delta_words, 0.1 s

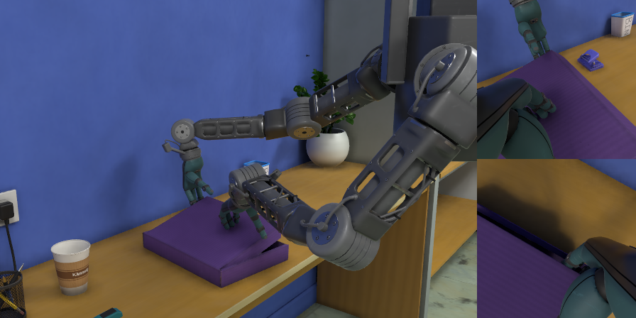R -103 514 1557, 53 63 -56, -31 76 57, 96, tips 15 -12 123, 21 98 126, 4 119 122, -12 107 121. L 24 522 1368, 29 91 28, 63 4 -78, 96, tips 15 12 123, 21 -106 124, 5 -107 125, -13 -107 121. Base. Camera 1374, 0 24 97, 100 1 0

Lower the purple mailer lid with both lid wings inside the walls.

R right 0 tipaway 0 close 1t500499499i500494501m499495501r500500501 L right 1 down 3 tipaway 0t500499500i500500500m499502501r500500500 B500500500
